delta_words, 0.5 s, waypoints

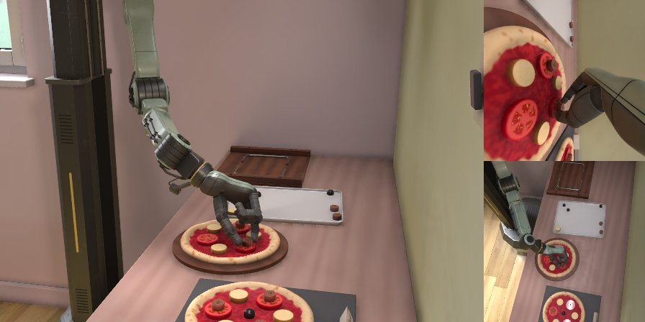R 10 556 1200, 28 75 -60, 90 0 43, 10, tips 20 36 149, 21 76 151, 8 53 85, -13 49 76. Camera 1404, 0 30 96, 100 0 0

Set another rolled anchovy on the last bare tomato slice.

R up 4 open 6t500495500i499506500m500500502r500500501
